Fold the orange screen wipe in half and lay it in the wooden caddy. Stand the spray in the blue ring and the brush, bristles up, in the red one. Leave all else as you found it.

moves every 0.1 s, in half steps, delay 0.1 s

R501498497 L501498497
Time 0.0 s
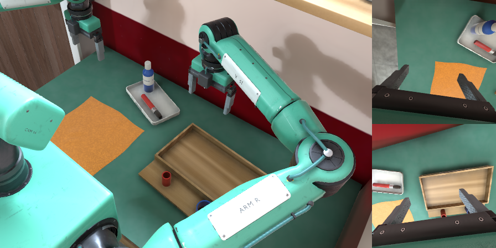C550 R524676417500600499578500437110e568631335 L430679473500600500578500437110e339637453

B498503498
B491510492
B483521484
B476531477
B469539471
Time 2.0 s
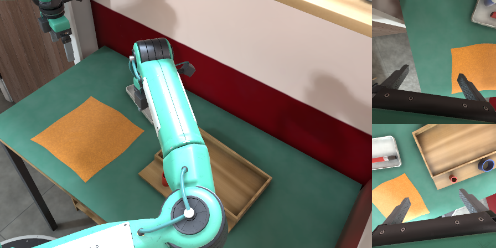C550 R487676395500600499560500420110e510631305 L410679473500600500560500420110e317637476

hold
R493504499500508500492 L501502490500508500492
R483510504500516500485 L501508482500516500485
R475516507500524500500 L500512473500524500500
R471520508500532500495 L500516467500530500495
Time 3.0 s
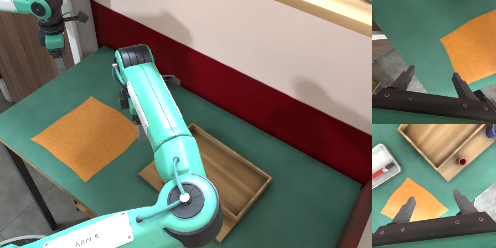C550 R476684399500600500523500403081e508632311 L411687461500600500523500403081e319639477

R469524510500534500495 L503520465501534499495e509500502
R468526508500534500500 L501520466500534500500e511498502
R468526508500534500496 L501520466500534500496e513504504
R471524508503534500500 L501522466500534500500e513504504
R471526508503536500496 L501524466500536500496
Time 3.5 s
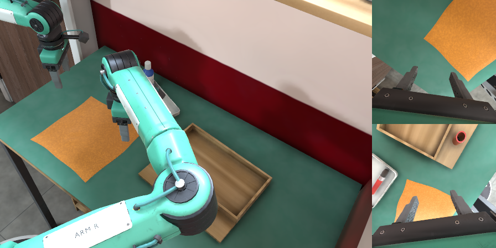C550 R468692402500600499490499400072e506633317 L412693453500600500491500400072e321640477

R471528508500536500500e491500522 L503524467500534500500
R469528510500534500495 L503524467499534499495
R471526508500534500500 L502524469499534499500
R472528507501534501494 L502524469500534500494
R475532507503534500500 L502528469500534500500
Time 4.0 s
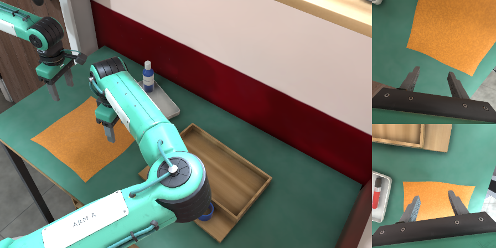C550 R460700405500600499458499409057e504634323 L413700444500600500459500409057e325642478

R476536508501532499493 L502532472500534500493
R478536507500524500500 L502534477500524500500
R483536504500514500500 L501532482500514500500e513506504
R492522500500506500500 L500520489500506500500
L500504494
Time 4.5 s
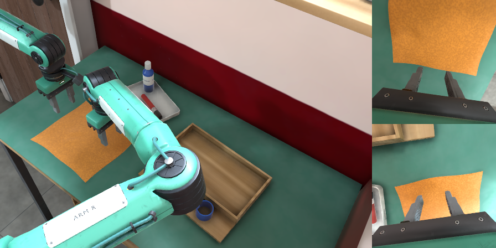C550 R454710407501600499439500421050e502638329 L413709439500600500439500421050e330644479

hold
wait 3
R501496496
L500496497
hold
hold
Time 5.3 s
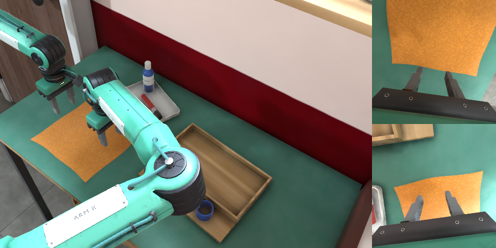C550 R454710407500600500439500421050e502638329 L413709439500600500439500421050e330644479

hold
R498514490 L501512493
R501532482501498501500 L502526489
R503538481 L504532487
R503538481500498500500 L504532487
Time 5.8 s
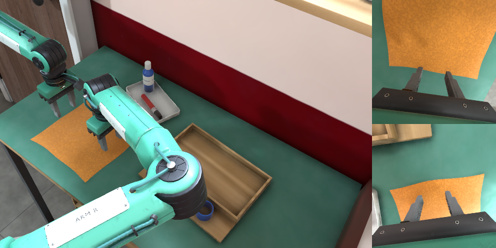C550 R454713405500600500439500420050e503640328 L414712438500600500439500421050e331645479

R501534487 L500530492
R500528494 L498528496
R500520497 L500520497
R500514497 L500512497
R500508497 L500506497
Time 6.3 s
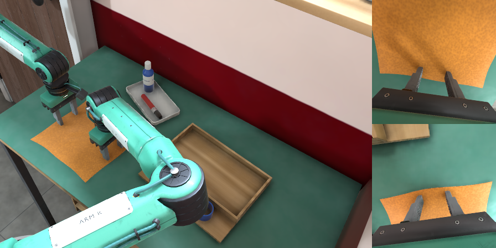C550 R455722403500600500440500420050e504645327 L414721436500600500439500421050e333648480

R499504499500500500490 L500502497501500499482
R499504499500500500490 L500502497
R500506497501500499490 L499502499500500500477
R501508499501500499490
R501508499500500500490 L501502499500500500493
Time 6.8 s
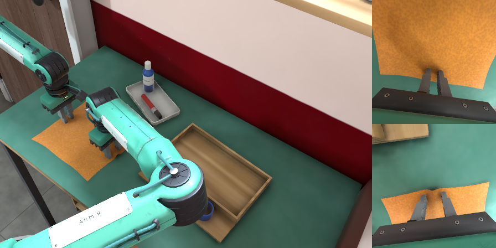C550 R454723403500600500440500420032e504645328 L414722436500600500439500421015e334649480

R501508499500500500490 L501502499500500500493
R503506500500500500490 L501500499500500500495
R503506500503500500490
R501506499503500500493
R501506499500500500493
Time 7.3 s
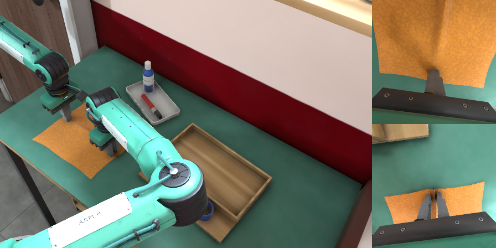C550 R455723403500600500440500420005e504645327 L414722436500600500439500421000e334649480

hold
hold
hold
L500492497500500500513
L498484496500500500540
L498486496500500500540e501488499
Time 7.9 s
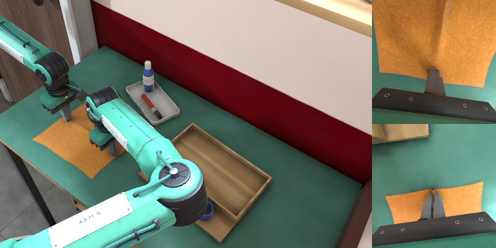C550 R455723403500600499440500420004e504645328 L414721436500600500439500421008e334649480

L499494499500500500520
L500502497
L500506497
L500510497
L500510500
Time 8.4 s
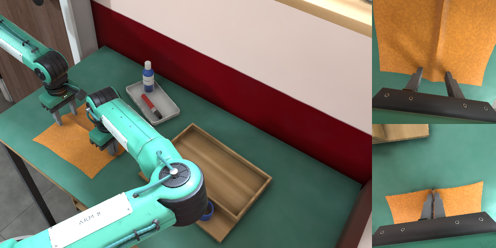C550 R455723403500600499440500420004e504646328 L414721436500600500439500421050e334648480

L500506500
hold
L500504500500500500490
L500504500500500500490
L499504499500500500494
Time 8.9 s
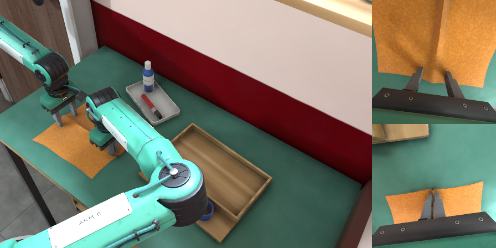C550 R455723403500600500440500420004e504646328 L414722436500600500439500421041e334648480

hold
L499506499500500500494
hold
hold
hold
L499506499500500500490
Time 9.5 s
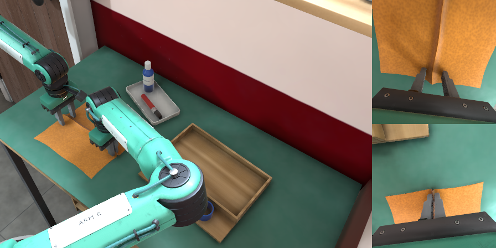C550 R455723403500600500440500420004e504646328 L414722436501600500439501421035e333648480

L499506499500500500490
L499506499500500500494
hold
hold
hold
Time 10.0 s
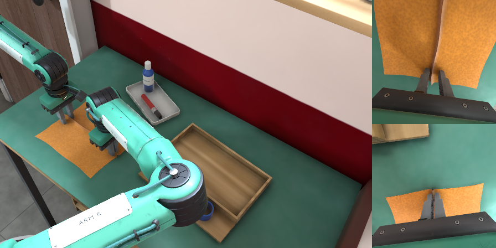C550 R455723403500600500440500420004e504646328 L414722436501600500439501421021e333648480

L499506499499500501490
L499506499499500501490
L500506497500500500497
hold
hold
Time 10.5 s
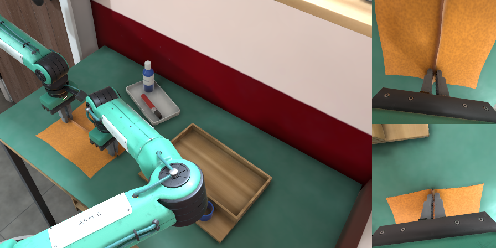C550 R455723403500600500440500420004e504646328 L414722436500600500439500421008e333648480

hold
L499506499500500500495
hold
L499504499
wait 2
R501490499 L499490499500500500490
R501472499 L499474499
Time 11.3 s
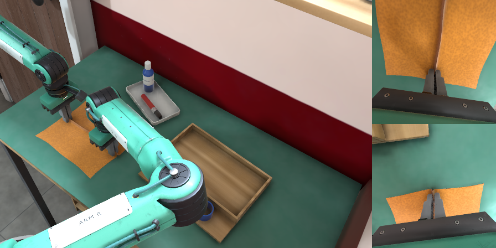C550 R455723403500600500440500420004e504646328 L414722436501600500439501421003e333649480

R500448497501500499495e498470496 L498450496
R498430496e497458494 L498432496
R498416496e497452489 L500420497501500501500
R500412497 L499414499
R501404499 L501406499
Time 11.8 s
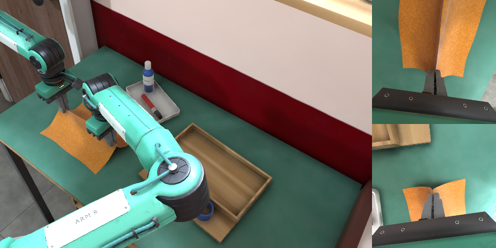C550 R455711403501600500440500420002e504637326 L414710436501600500439500421002e331643479

R504402498 L506404500e504458493
R522406496501500499500 L523406499503500500500
R545412495504502498500 L547414500504500498500
R575436496506502497500 L576438497504502496500
R598462497505500494500 L599462499505502494500
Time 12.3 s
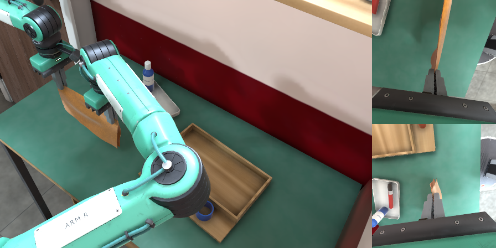C550 R458685403501600501440502420002e503625320 L417685436501600501439501421002e335632478

R608478498505500494500 L608478501508502494500e594474486
R609482497507502493500 L609484500508500494500e596478482
R607486496507502493500 L609488497507500493500e594482478
R607492496507500493500 L609492497507502493500e592488474
R609496494507500493500 L612496500507502493500e592494471
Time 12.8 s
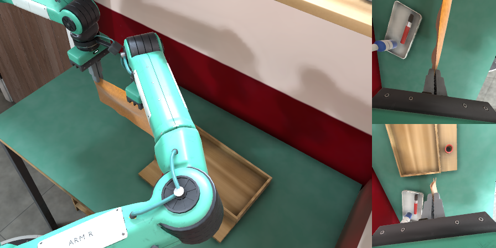C550 R488676404506600507440509421002e507625309 L448676436505600507438509422002e360625473

R612498494508502494500 L613500501508500491500e593498467
R609500494508502494500 L610502498510500493500e588502464
R609502494507502493500 L610506498508502494500e590508458
R609504494507502493500 L612508497507502493500e590508452
R609506494507502493500 L610510498508500491500
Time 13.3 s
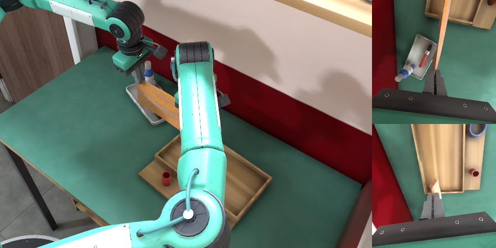C550 R519676403511598513439517422002e510629303 L479676436510599513438517423002e385624464

R606510491507500493500 L609512497510500493500
R606514491507500493500 L607516496508502494500
R607516490507502493500 L609520494507502493500
R603522489507502493500 L607526493508500491500e583528422
R597532483507502493500 L601536487510500493500
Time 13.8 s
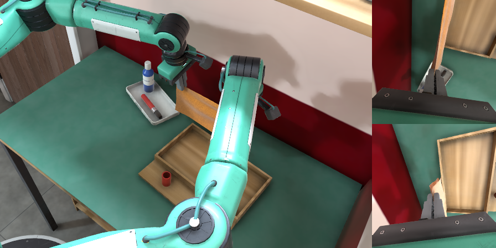C550 R549680401516597519440525424002e512635302 L509679435516597518438524425002e409629448

R588542478507500493500 L593544482508500494500
R560544476 L561548481505500494500
R527540479503500497500 L529544483
R507520490 L507526493503502497500
hold
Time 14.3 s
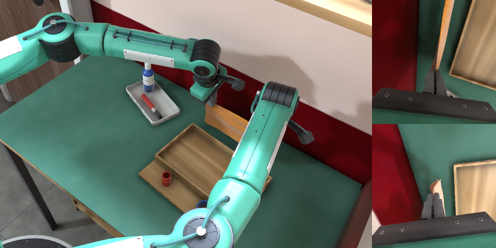C550 R569691396520595524441531426002e513643301 L530690430520595523439531427002e425638431

hold
hold
hold
hold
R494496500 L493498502
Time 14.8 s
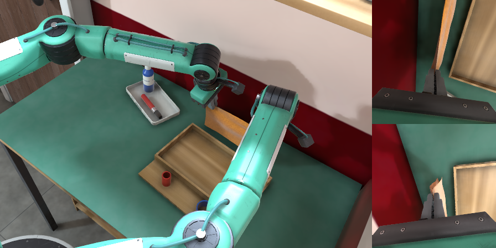C550 R570692396520595524441531426002e513643301 L530692430520595524439531427002e425639430

R493496502
L494498503
hold
hold
hold
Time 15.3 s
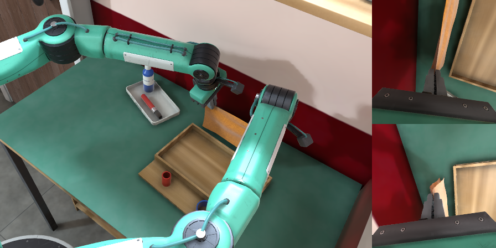C550 R569692396520595524441531426002e513643301 L530692430520595524439531427002e425639431

hold
hold
hold
hold
hold
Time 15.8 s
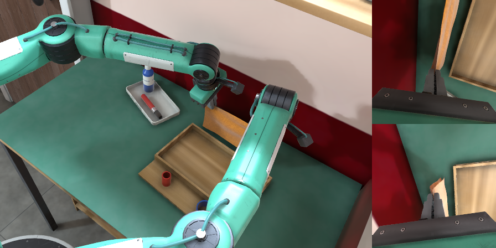C550 R569692396520595524441531426002e513643301 L530692430520595524439531427002e425639431

hold
hold
hold
hold
hold
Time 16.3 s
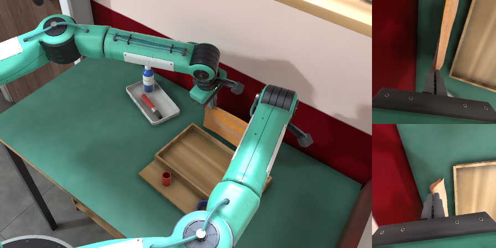C550 R569692396520595524441531426002e513643301 L530692430520595524439531427002e425639431

hold
hold
hold
hold
hold
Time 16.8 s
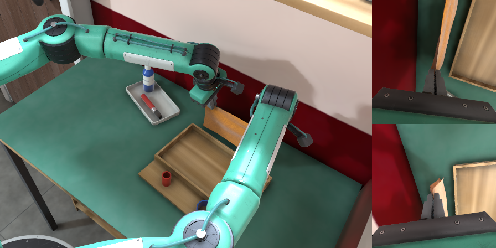C550 R569692396520595524441531426002e513643301 L530692430520595524439531427002e425639431

R499496501505502494500 L497496500505500494500
R501494501514502488500e505498474 L499494501514500488500
R504492501520500481500 L503492503520500481500
R504492498525500476500 L503494500525500476500e488478510
R497502492526500478500 L495502493526500478500
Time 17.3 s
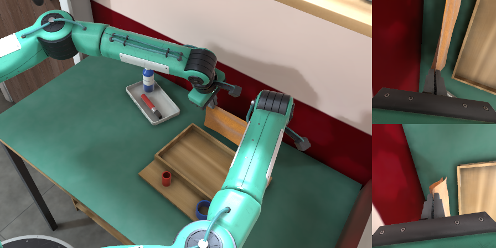C550 R570691397528591532443542430002e514642294 L530691431528590532442543431002e423636433

R487510482523500481500 L485510484522500482500
R469526463515500487500 L467526465514500488500
R453540448507500493500 L450540448507500493500
R447544443503500497500 L445544444
R448542444 L447542446e501502499
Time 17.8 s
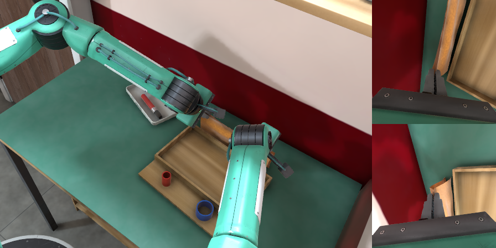C550 R564697389541578547451562439002e515647274 L525697423541578547450562440002e420632437

R453540448 L450540448
R457536452 L454536452
R457534455 L456534456
R459532456e491510462 L457530458
R462530459e490508461 L460528461
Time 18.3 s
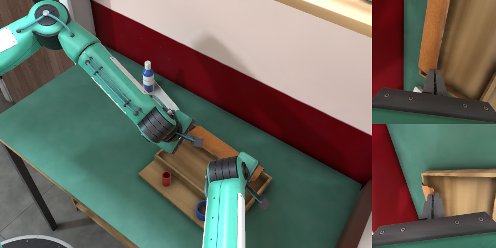C550 R553707376541578547451562439002e513651258 L514707410541578547450562440002e420633437

R466526463e490510466 L466526463e509508490
R475520471 L472520471
R482512478 L478512480
R487508488 L485508489
R494500495500500500516 L493500496500498500516
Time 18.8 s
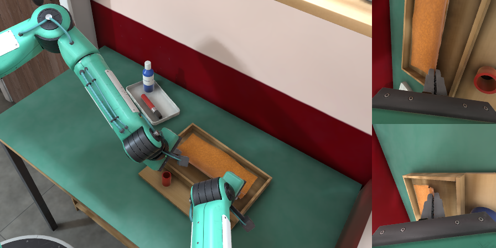C550 R544715366541578547451562439002e511654249 L505715400541578547450562440002e421634435

R497498497 L494498497
R496498499
hold
hold
R497496500
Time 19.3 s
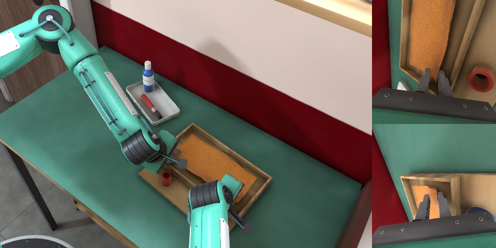C550 R544715365540578547451562439018e511654248 L504715399540578547450562440018e422634435

hold
R497494500 L496496499
R494482497 L494482497
R493466493 L493464496500500500507
R494440492 L487436502497498497500
R501422493 L481418512493492493508e470456521
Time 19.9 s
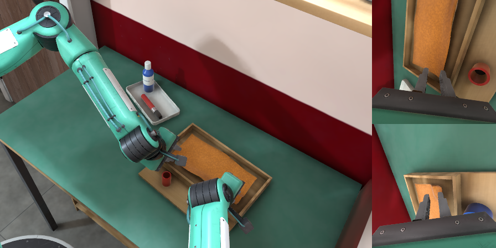C550 R543710364540579547451562439018e510653247 L503710398540579547450562439025e421632435

R518428498 L476422535485484489500e456460539
R533446503 L474436558480480487506
R543460507 L475450572477476487500
R546470507 L472460575477476487506
R548474504e505488518 L468464576477476487500e432502562
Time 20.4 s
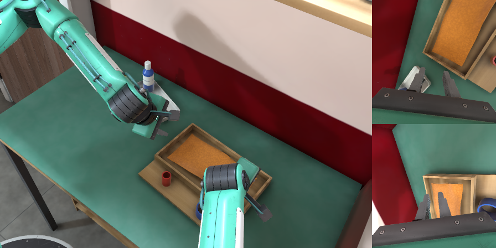C550 R551695364540579547451562439018e510648247 L497692412542581541469555422046e407624447

R547476505e505488521 L466470578477474487505e430504558
R548478507 L468474579477474487500e431510554
R550484505 L466476581477474490505e430516552
R550486505 L468478579477476490500e431516545
R550486505 L466482581477476490506e428518543
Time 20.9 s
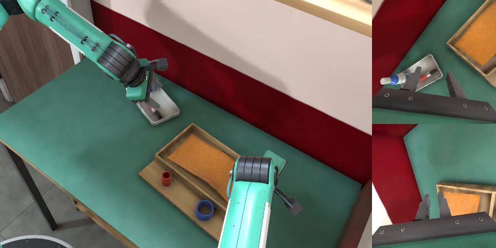C550 R564690366540579547451562439018e511645251 L489685431543584533492540409056e387625463

R550486505 L466484581477474490500e434522537
R550488505 L468486582476474491500e438522532
R550490505 L467488583477474492500
R550490505 L467492583477474492500
R553490505 L465498585477474492500
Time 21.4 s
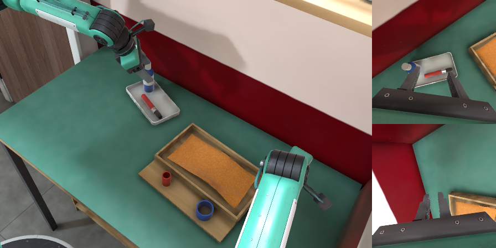C550 R580687367540579547451562439018e513645258 L479681456544587524521516403062e368630473

R550490505 L467504583479476494503e450522516
R541494503 L473512568484482496500
R528496502 L479518546491490498500
R514496499 L488512522
hold
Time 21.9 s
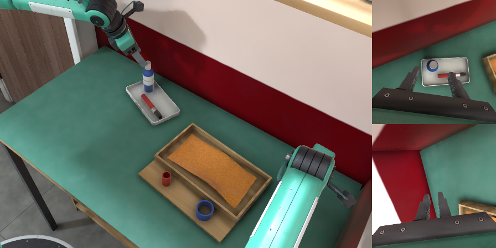C550 R591686369540579547451562439018e515646266 L472684474544588518537500407065e355636477

L499498499
L499498499
hold
hold
R497498500 L499498499
hold
hold
L499498499
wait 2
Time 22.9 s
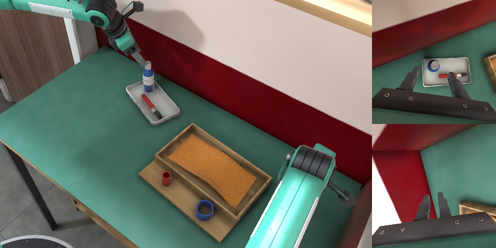C550 R591686369541578547451562439018e515646267 L472684474544588518537500407065e354637478

L507522501
L516546504
L519556506
L517556505
L517554505e527520498
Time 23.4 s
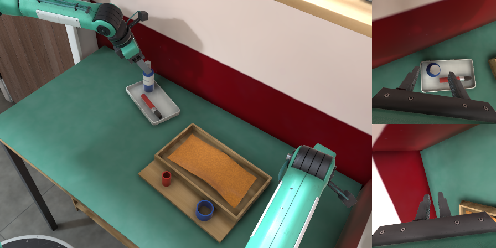C550 R591686369541578547451562439018e515646267 L476694475544588518537500407065e358641478

L517550505
L514540502
L509530502
L504518501
L501510501500500500467
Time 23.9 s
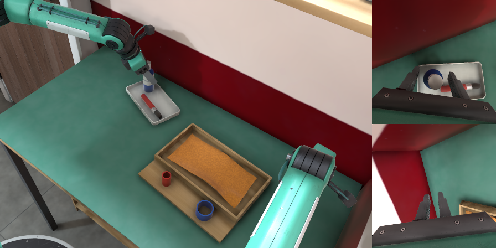C550 R591686369541578547451562439018e515646267 L480706476544588518537500407065e362646477

hold
L500500500
L499500499
hold
L497500500500500500495
hold
L499498499
L500484494
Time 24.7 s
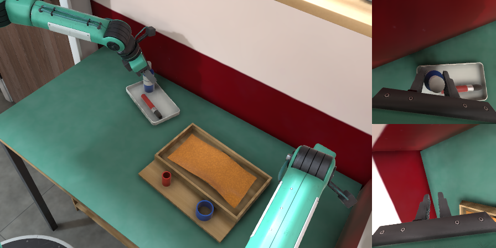C550 R591686369541578547451562439018e515646267 L481707476544588518536500407036e363646477

L504468484
L512450457499508501500
L523440431500518503500e533472487
L529446415500526506500e547468481
L532460407500530506500e552478480
